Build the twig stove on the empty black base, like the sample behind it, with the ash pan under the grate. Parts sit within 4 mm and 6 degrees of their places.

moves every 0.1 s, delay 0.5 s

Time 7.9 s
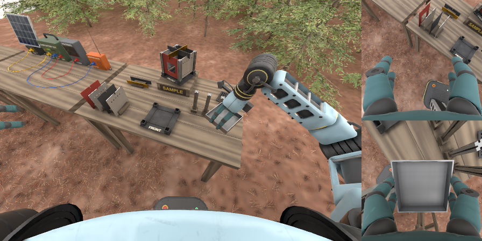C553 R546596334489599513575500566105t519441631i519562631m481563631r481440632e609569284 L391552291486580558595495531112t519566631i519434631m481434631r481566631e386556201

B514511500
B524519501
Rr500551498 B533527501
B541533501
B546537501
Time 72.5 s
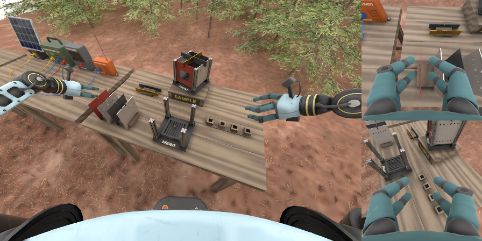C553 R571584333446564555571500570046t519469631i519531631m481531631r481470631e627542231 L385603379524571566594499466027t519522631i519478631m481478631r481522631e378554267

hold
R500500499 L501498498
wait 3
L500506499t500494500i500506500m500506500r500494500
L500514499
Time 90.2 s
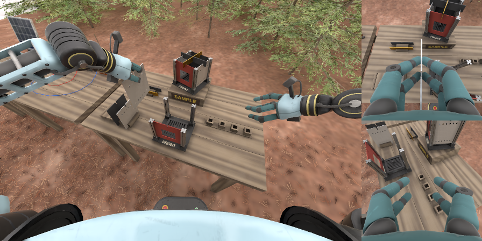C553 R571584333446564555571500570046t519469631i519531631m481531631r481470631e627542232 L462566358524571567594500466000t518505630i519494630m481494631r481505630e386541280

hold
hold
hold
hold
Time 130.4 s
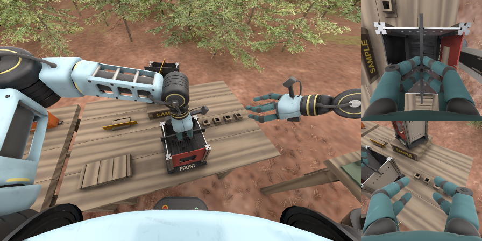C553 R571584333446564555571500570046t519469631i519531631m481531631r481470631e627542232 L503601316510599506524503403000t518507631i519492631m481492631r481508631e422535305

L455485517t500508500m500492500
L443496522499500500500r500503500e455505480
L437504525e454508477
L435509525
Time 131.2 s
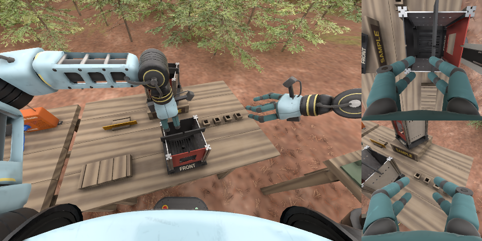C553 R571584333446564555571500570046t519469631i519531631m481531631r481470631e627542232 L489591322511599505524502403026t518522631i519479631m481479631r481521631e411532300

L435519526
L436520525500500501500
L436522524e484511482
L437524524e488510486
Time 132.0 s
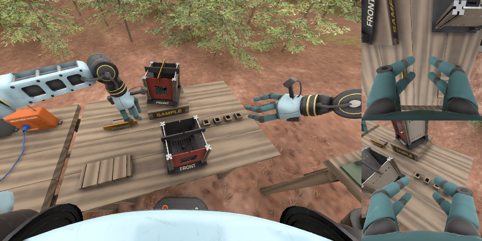C553 R571584333446564555571500570046t519469631i519531631m481531631r481470631e627542232 L448601339511599503525501403025t518521631i519479631m481479631r481521631e388542284

L454546518
L466548513
L478544508
L489534504
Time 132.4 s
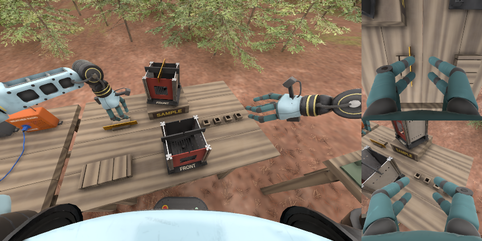C553 R571584333446564555571500570046t519469631i519531631m481531631r481470631e627542232 L427611348511599503525500403025t518521631i519479631m481479631r481521631e385546279

L496524501
L499513500500500500500
hold
hold
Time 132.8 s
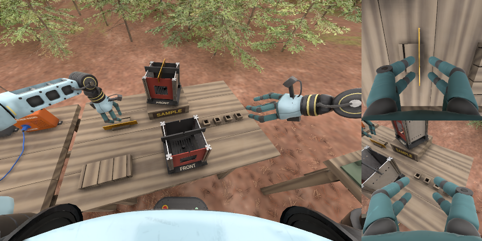C553 R571584333446564555571500570046t519469631i519531631m481531631r481470631e627542232 L415624352511599502525500403025t518521631i519479631m481479631r481521631e385549280

L501500499
hold
hold
hold
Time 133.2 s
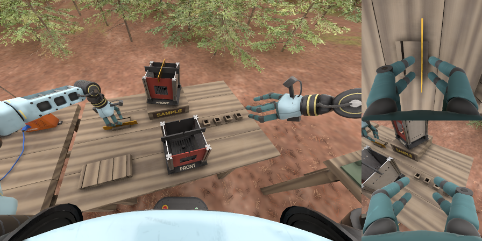C553 R571584333446564555571500570046t519469631i519531631m481531631r481470631e627542232 L413632353510599502525500403025t518521631i519479631m481479631r481521631e386553282

hold
L501499499
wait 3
L500503499t500495500i500504500m500505500r500496500
L500507499
L500513499t500495500i500504500m500505500r500496500
L500516499t500495500i500504500m500505500r500496500
L500516499t500495500i500504500m500505500r500496500
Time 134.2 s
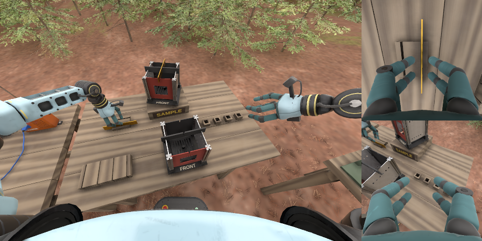C553 R571584333446564555571500570046t519469631i519531631m481531631r481470631e627542232 L413632353510599502525500403025t518521631i519479631m481479631r481521631e387553282

L500513499t500495500i500504500m500505500r500496500
L500509499t500495500i500504500m500505500r500496500
L500504499t500495500i500504500m500505500r500496500
Lt500495500i500504500m500505500r500496500
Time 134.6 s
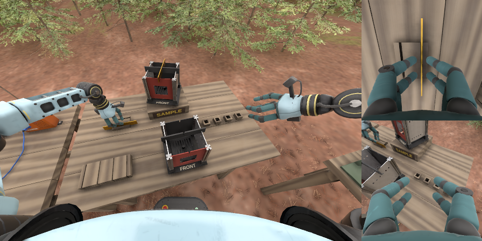C553 R571584333446564555571500570046t519469631i519531631m481531631r481470631e627542232 L413635353510599502525500403015t518515631i519484631m481484631r481517631e387554283

Lt500496500i500504500m500505500r500496500
Lt500500499i500504500m500500499r500496500
Lt500501499i500499500r500496500
Li500499500m500499500r500496501
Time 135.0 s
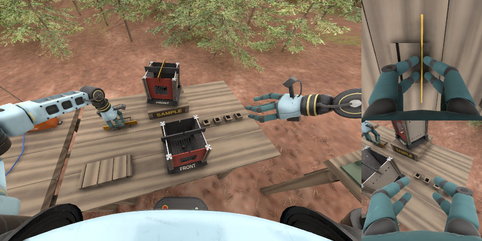C553 R571584333446564555571500570046t519469631i519531631m481531631r481470631e627542231 L413639353510599502524500403004t518509631i519488631m481490631r481512631e388555283

Lt500489495i500515493m500516493r500487493
Lt500479489i500529482m500530482r500474482
Lt500474483i500538472m500539471r500465471
Lt500475484
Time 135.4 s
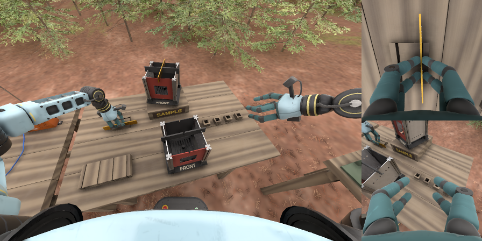C553 R571584333446564555571500570046t519469631i519531631m481531631r481470631e627542232 L413639353510599502524500403001t518508631i519490631m481491631r481509631e388555283

Lr500466473
L500493499m500536472
L500484499
L503468498501498500500
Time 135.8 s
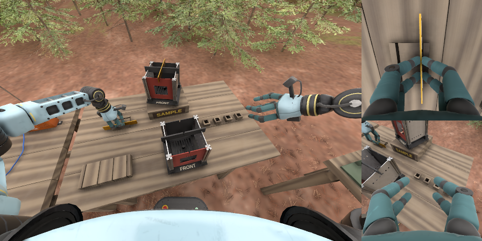C553 R571584333446564555571500570046t519469631i519531631m481531631r481470631e627542231 L413639353510599502525500403000t518505630i519492630m481493630r481506630e388555283

L508452496501496500500
Re500501502 L518442492500491500500e492478490
L529439487500486500500e494478492
L540444482499480500500e497479495
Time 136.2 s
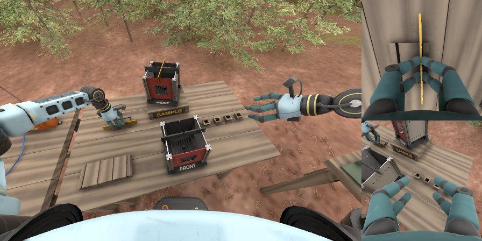C553 R571584333446564555571500570046t519469631i519531631m481531631r481470631e627542231 L413638353510599502525500403000t519505630i519492630m481494630r481506630e388555283

L548451479500477500500
L551458477500475500500
L552464476500474500500
L553468476499474499500
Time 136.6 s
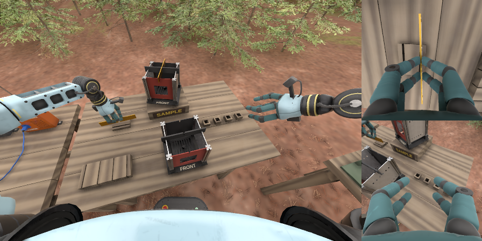C553 R571584333446564555571500570046t519469631i519531631m481531631r481470631e627542231 L417624352510599504530501405000t519505630i519492630m481494630r481506630e385551280

L553472476499473499500
L553474477499474499500
L553477476499474500500e518484519
L553478476500474500500e522481521
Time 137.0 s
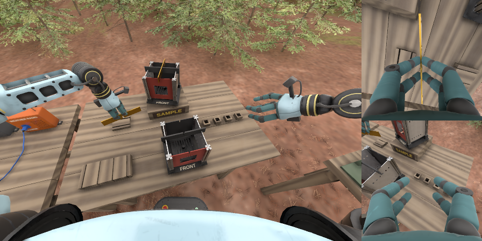C553 R571584333446564555571500570046t519469631i519531631m481531631r481470631e627542232 L433607345508599507556501417000t519505630i519492630m481494630r481506630e385544279

L553480476500474500500
L552480476500473499500
L552481477500473499500
L552482477500474499500
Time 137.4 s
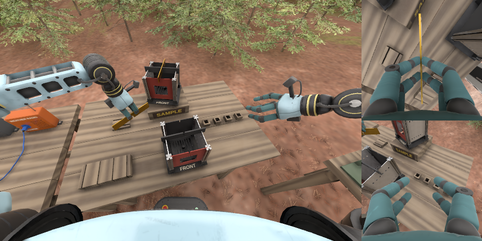C553 R571584333446564555571500570046t519469631i519531631m481531631r481470631e627542232 L450599338506599509577500437000t519505630i519492630m481494630r481506630e388540283

L552483477500474499500
L552484477500474499500
L552485476500474499500m500536471r500466474e545480519
L552488476500474499500
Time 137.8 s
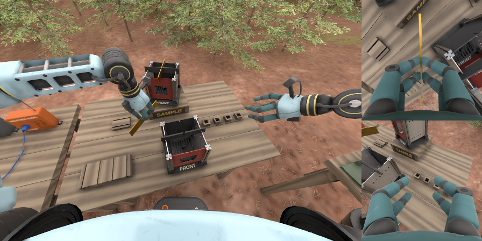C553 R571584333446564555571500570046t519469631i519531631m481531631r481470631e627542232 L465593332504599510591501458000t519505630i519492630m481494630r481506630e394535289

L551491476500474499500
L547498478500476499500
L539507482500480499500
L527513487500485500500
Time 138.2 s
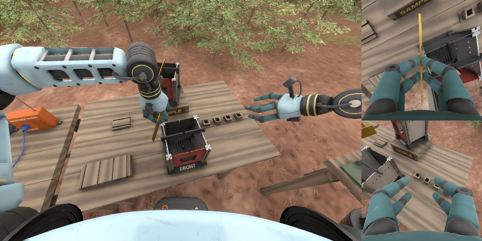C553 R571584333446564555571500570046t519469631i519531631m481531631r481470631e627542232 L482588325501599511599500486000t519505630i519492630m481494630r481506630e406530296

L515516492
L505512496
L500507498500499499500
hold
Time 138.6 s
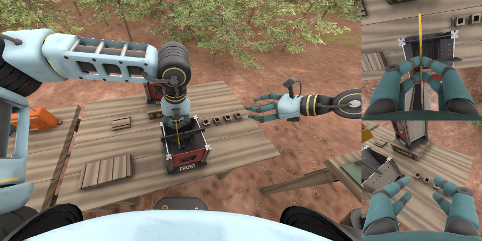C553 R571584333446564555571500570046t519469631i519531631m481531631r481470631e627542232 L499587317498599511599500516000t519505630i519492630m481494630r481506630e424524302

hold
hold
hold
hold
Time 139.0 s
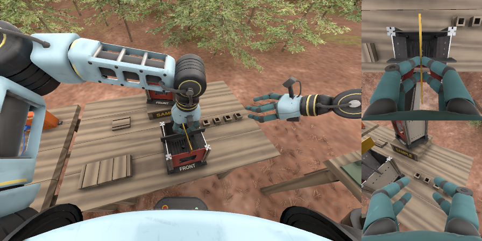C553 R571584333446564555571500570046t519469631i519531631m481531631r481470631e627542232 L503591316497599511597501524000t519505630i519492630m481494630r481506630e429525304

hold
L498500499i500536472m500537471r500467475
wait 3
L499501499500501502500
L500503500500502504500
L500506500
L500508500500502502500
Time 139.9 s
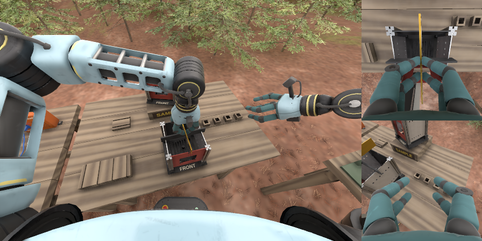C553 R571584333446564555571500570046t519469631i519531631m481531631r481470631e627542232 L503591316498599511597500524000t519505630i519492630m481494630r481506630e429526304

L499510499
L499511499
L499513499
L499516499
L499517499
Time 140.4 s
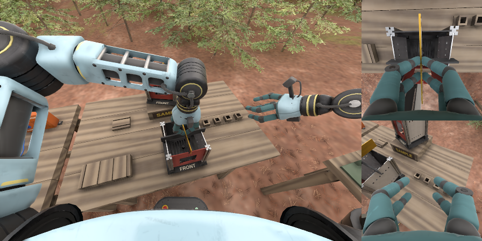C553 R571584333446564555571500570046t519469631i519531631m481531631r481470631e627542232 L503593316495599510598503522000t519505630i519492630m481494630r481506630e431526304

L499515499
L499510499
hold
hold
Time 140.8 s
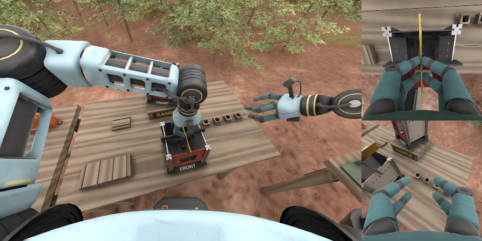C553 R571584333446564555571500570046t519469631i519531631m481531631r481470631e627542232 L503597316494599510598503521000t519505630i519492630m481494630r481506630e431528305

hold
Lt500487493i500521488m500521488r500482490
L499498499t499500500i500500501m500499500r500501500
L498491499t500502500i500498500m500498500r500502500
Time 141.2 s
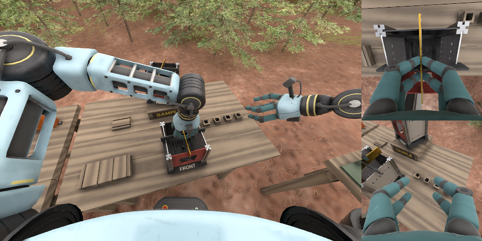C553 R571584333446564555571500570046t519469631i519531631m481531631r481470631e627542232 L503601316494599510598503521000t519505630i519492630m481494630r481506630e432530306

L498481500t500504500i500496500m500496500r500504500
L494467502501500500500t500511500i500490499m500490500r500510500
L488458505503500501500t500525500i500476499m500476500r500523500e488479490
L473459513506500501500t500528501i500474500m500473500r500527500e475478486
L457464521509500502500i500481500r500521500
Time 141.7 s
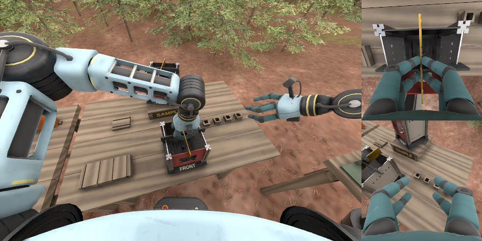C553 R571584333446564555571500570046t519469631i519531631m481531631r481470631e627542232 L503601316494599510598503521000t518506630i519491631m481492631r481508630e432530306

L444473525511500502500
L436480525513499503500
L432486523513499503500m500498500
L430490519514499503500
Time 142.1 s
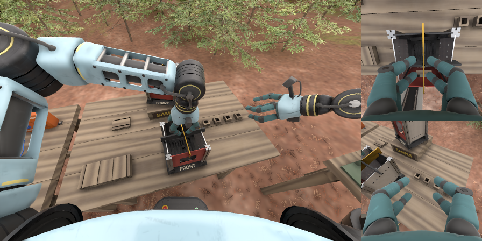C553 R571584333446564555571500570046t519469631i519531631m481531631r481470631e627542232 L500590318494599513598503521041t518529631i519472631m481473631r481527631e428524303

L429492516514500503500
L428493512513500504500
L427494508513500504500e446517454
L429495505512500504500e449521450
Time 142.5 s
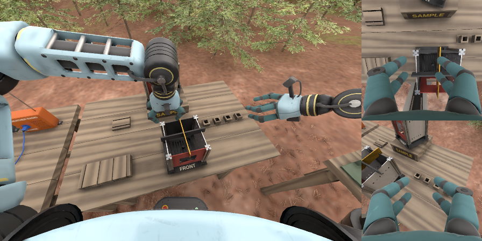C553 R571584333446564555571500570046t519469631i519531631m481531631r481470631e627542232 L484583325492597524598502522059t518538631i519463631m481463631r481538631e416521298

L440496502510499503500e458521454
L454497500508499502500
L472498499
hold
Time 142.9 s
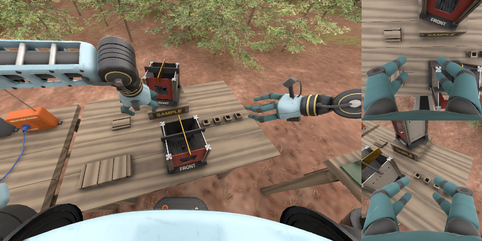C553 R571584333446564555571500570046t519469631i519531631m481531631r481470631e627542232 L462580331490592538597502522059t518538631i519463631m481462631r481538631e397524287

L495499499501500501500
hold
hold
hold
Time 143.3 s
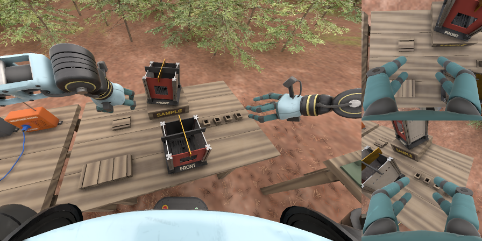C553 R571584334446564555571500570046t519469631i519531631m481531631r481470631e627542232 L443578333488587548597501523059t518538631i519463631m481462631r481538631e382532271

hold
hold
hold
hold
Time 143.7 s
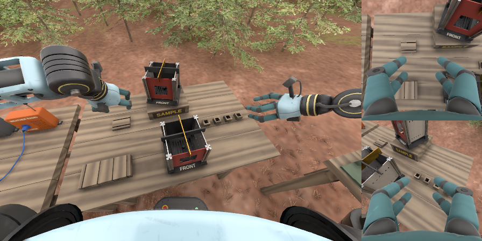C553 R571584333446564555571500570046t519469631i519531631m481531631r481470631e627542232 L441578333487586549597502523059t518538631i519463631m481462631r481538631e381532269

hold
hold
hold
hold
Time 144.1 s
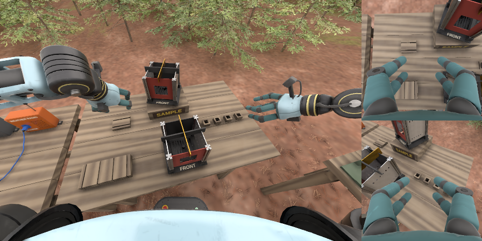C553 R571584333446564555571500570046t519469631i519531631m481531631r481470631e627542232 L441578333487586549597502523059t518538631i519463631m481462631r481538631e381532270

hold
hold
hold
hold
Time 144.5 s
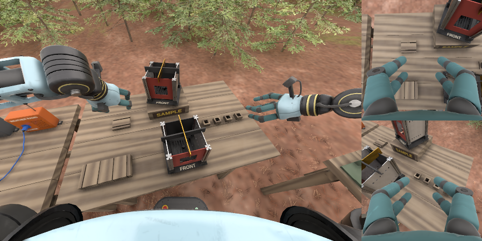C553 R571584333446564555571500570046t519469631i519531631m481531631r481470631e627542232 L441578333487586549597502523059t518538631i519463631m481462631r481538631e381532269

done
